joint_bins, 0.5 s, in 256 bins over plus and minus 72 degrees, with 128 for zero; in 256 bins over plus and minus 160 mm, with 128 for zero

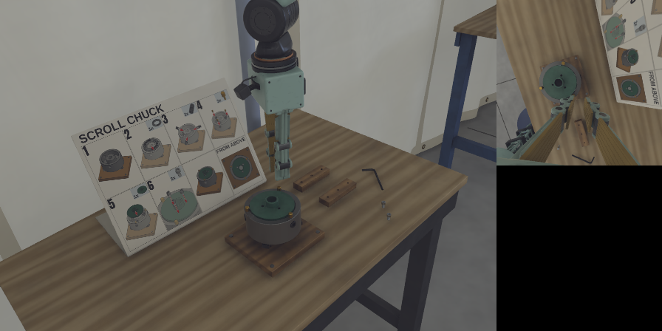R joints 64 37 113 1 30 139, 336 -629 1017, 1 1 -100, -42 -91 -1, 25. Torso joints 223. Camera 922 -4 1597, -52 -65 -56, -75 66 -8

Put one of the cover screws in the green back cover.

138 137 126 128 120 85 37 128
